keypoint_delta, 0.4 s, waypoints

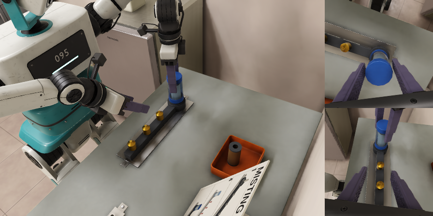R -134 541 574, 43 74 51, 76 0 -65, 56. L -19 579 710, 0 100 0, 14 0 99, 62. Base. Camera 695, -7 70 71, 99 10 0

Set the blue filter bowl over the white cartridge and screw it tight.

R500500500 L500499500434501480566501520
